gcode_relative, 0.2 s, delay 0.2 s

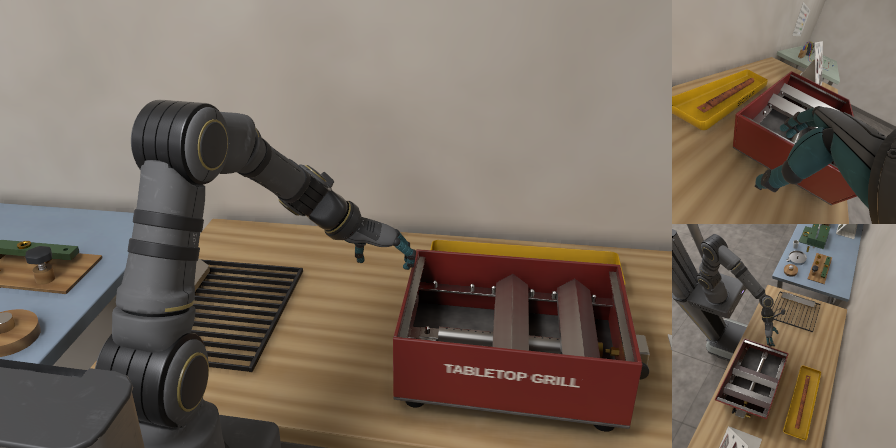R 523 -181 998, 41 -1 -91, 0 -100 1, 67, tips 13 -1 105, 20 79 105, 5 79 105. Base. Camera -502 -368 1621, 85 22 -47, 23 -97 -4

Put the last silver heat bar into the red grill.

G91 G1 X5.5 Y45.5 Z-9.7 A0.0 B0.3 C-0.1 S67.3
